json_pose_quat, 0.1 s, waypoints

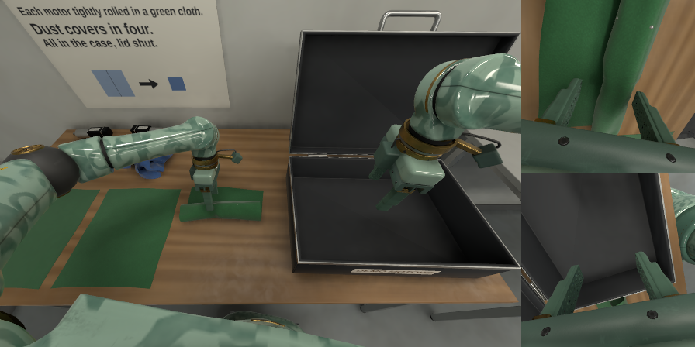R 399 -197 234, 0 1 -100, -100 0 0, 66. L 431 205 48, -31 -4 -95, -94 -15 32, 64. Base. Head 8 52. Camera 140 11 569, 62 9 -78, 15 -99 0
{"right": {"position": [0.399, -0.197, 0.234], "rotation": [0.004, -0.706, 0.708, 0.000], "gripper": 0.066}, "left": {"position": [0.431, 0.205, 0.048], "rotation": [0.119, 0.752, -0.640, -0.107], "gripper": 0.064}, "base": [0.000, 0.000, 0.000], "head": [0.148, 0.899]}

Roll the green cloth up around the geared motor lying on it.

{"right": {"position": [0.400, -0.196, 0.234], "rotation": [-0.001, -0.706, 0.708, 0.003]}, "left": {"position": [0.429, 0.204, 0.049], "rotation": [0.065, 0.758, -0.646, -0.060], "gripper": 0.066}, "base": [0.000, 0.000, -0.001], "head": [0.146, 0.898]}
